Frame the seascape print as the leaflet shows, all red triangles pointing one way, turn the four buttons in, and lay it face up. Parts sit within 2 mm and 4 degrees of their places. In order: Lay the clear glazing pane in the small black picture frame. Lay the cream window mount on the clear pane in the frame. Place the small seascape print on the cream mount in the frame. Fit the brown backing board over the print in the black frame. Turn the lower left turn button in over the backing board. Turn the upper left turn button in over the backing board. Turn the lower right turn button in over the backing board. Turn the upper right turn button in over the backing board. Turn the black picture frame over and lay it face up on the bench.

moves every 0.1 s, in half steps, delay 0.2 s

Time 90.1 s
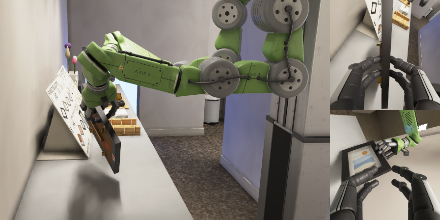C513 R448546566493539408482409463030t518477647i518523647m482523647r482477647e521548600 L454571524491570571582464546011t518514646i518487646m482487645r482514646e537534485

L498530533517448444500
L498538533518450446500t500475487i500533480m500532482
L496548529515454449500
L499554520513466458500
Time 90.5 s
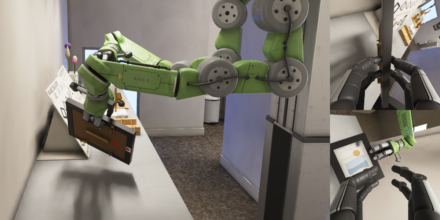C513 R448546566493539408482409463030t518477647i518523647m482523647r482477647e521547600 L453577532491566575536432564011t518515646i518488645m482488644r482515647e536534487

Re497498500 L502552510511476472500e492530501
Re497496500 L504548493509486487500i500532481m500531483r500464479e498536496
L506542478
L507538471506500502500
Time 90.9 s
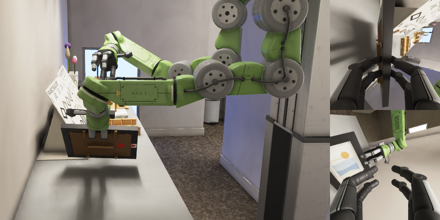C513 R448546566493539408482409463030t518477647i518523647m482523647r482477647e521547600 L452589537491562578495422562011t518515647i518488645m482488644r482515647e534537488

L506540468506500502500
L507538471507500501500
L507534477t500481490i500525487m500524488r500472485
L503520487t500493498i500509497m500509497r500490497
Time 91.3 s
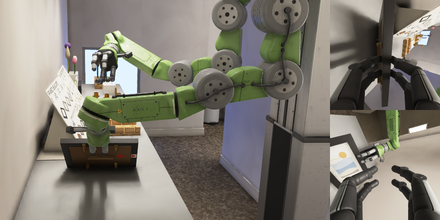C513 R448546566493539408482409463030t518477647i518523647m482523647r482477647e521547600 L452598531490559580493420559011t518515647i518488645m482488645r482515647e534542486

L503506497500500500500t500501501i500501500m500501500r500501501
Lt500502500i500501499m500501499r500502500
Lt500503500i500500499m500500499r500503500
L503498500t500503500i500500499m500500499r500503500
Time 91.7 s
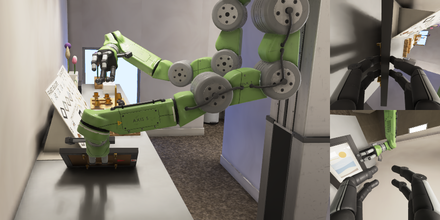C513 R448546566493539408482409463030t518477647i518523647m482523647r482477647e521547600 L453603528490557581493418557014t518515647i518486646m482485646r482515647e533544484

Lt500506500i500496499m500495499r500507500
Li500493500m500493500
Li500493501m500492501r500504500
Li500495501m500494501
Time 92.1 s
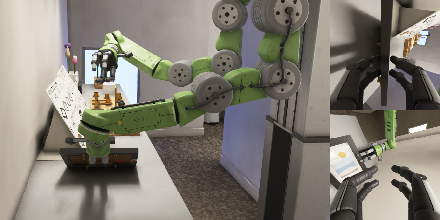C513 R448546566493539408482409463030t518477647i518523647m482523647r482477647e521547600 L453603528490557581493418557021t518520647i518483646m482483646r482519647e533544484

Li500497500m500496500
Li500499500
Li500501500
Li500503500m500502500
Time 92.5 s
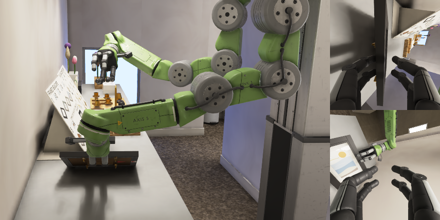C513 R448546566493539408482409463030t518477647i518523647m482523647r482477647e521547600 L453603528490558581493418557033t518523647i518474647m482473647r482523647e533544484

Lm500503500
Li500504499m500504500
Li500505499m500504500
R504498498 Li500505499m500504500
